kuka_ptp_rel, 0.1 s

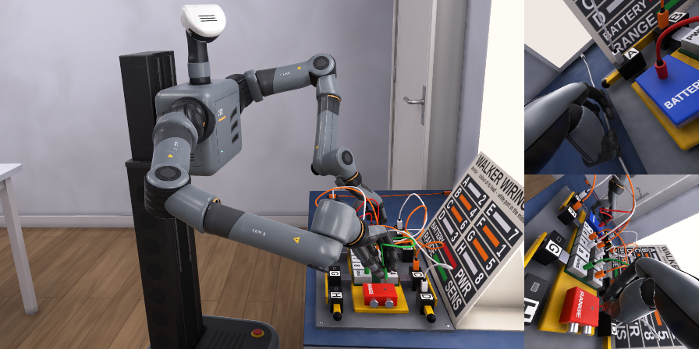R joints 20 73 -29 73 -48 56 70, 589 -376 95, 42 9 -90, 20 96 18, 0, tips 17 39 123, 24 51 124, 6 58 124, -13 50 121. L joints 101 38 -125 112 48 -52 126, 536 30 16, -10 -2 -99, -98 -15 10, 7, tips 17 -30 107, 25 -62 109, 6 -43 75, -13 -40 66. Torso joints 557. Base. Camera 609 -1358 623, -26 92 -30, 97 26 -5

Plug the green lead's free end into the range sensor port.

R: PTP_REL {A1 1.60, A2 -0.73, A3 -1.23, A4 -1.99, A5 -0.07, A6 1.68, A7 0.82}
L: GRIP(7.1)
